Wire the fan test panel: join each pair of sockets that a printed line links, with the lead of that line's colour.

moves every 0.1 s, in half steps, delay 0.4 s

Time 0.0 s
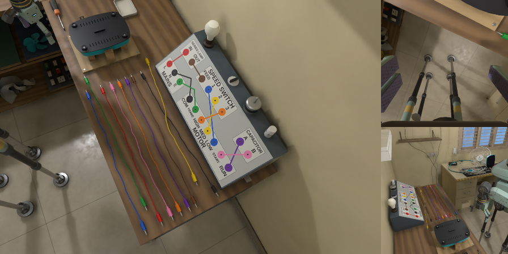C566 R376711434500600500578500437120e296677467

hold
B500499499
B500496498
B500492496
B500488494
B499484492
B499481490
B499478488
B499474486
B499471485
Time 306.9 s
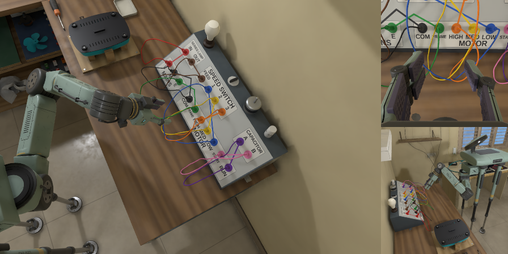C566 R496703350559575531546500411059e395705373

hold
hold
hold
hold
hold
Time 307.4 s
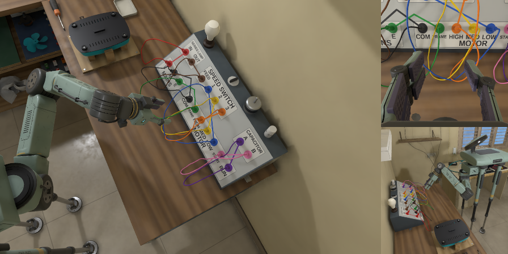C566 R496703350559575531546500411059e395705373

hold
hold
hold
hold
hold
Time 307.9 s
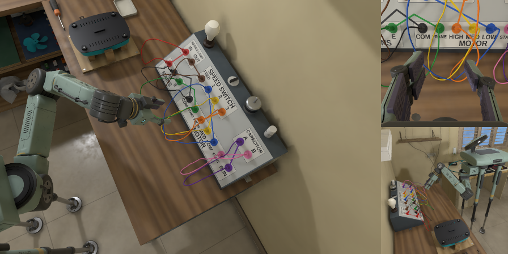C566 R496703350559575531546500411059e395705373

done
